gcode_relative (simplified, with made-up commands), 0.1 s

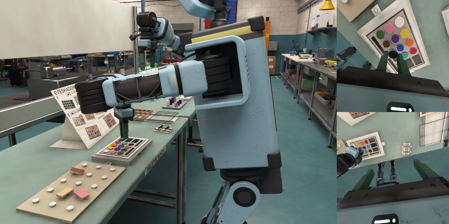R 389 -187 357, 0 0 -100, 0 -100 0, 110. L 411 36 86, 0 0 -100, 73 -69 0, 25. Base. Camera -89 964 467, 30 -92 -26, -95 -31 0

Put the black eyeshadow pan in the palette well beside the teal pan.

T2 G91 G1 X-3.8 Y-15.8 Z-8.3 A0.0 B0.0 C0.0 S22.2
